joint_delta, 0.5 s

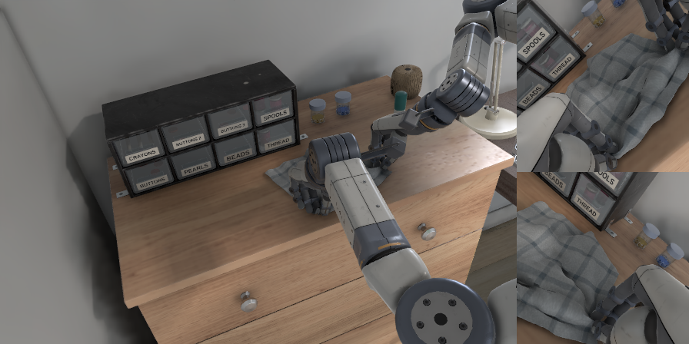R joints 79 66 -99 144 34 -97 122, 364 -217 21, 12 7 -99, 76 -65 5, 0, tips 15 44 122, 20 55 126, 4 50 124, -13 48 122, -28 50 109. L joints 68 16 -73 85 68 -60 1, 468 -89 16, 0 -1 -100, -44 90 -1, 0, tips 14 -38 126, 22 -49 125, 4 -50 126, -12 -47 122, -27 -49 109. Torso joints 623. Camera 386 472 558, 26 -74 -62, -96 -24 -12

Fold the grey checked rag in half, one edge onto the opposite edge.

R551549550477618557389500t503517492i499485494m501496498r500500500l500500500 L519485525476527481520500t504471488i497514494m501508496r500500500l500500500
